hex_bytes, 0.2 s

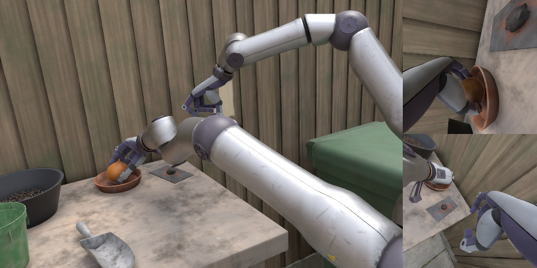R -12 283 1076, -1 100 -1, -85 0 52, 18, tips 17 23 115, 26 80 114, 6 36 98, -11 31 88. L -293 409 1013, -70 71 -6, 22 14 -96, 66, tips 16 -8 137, 26 -89 138, 5 -91 138, -15 -85 134. Camera 448, -3 29 96, 100 9 0

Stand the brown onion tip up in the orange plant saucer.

800800800800800800D2580080080080080080080080080080080080080080080080080080083480182780480C7E680A800800800800800800
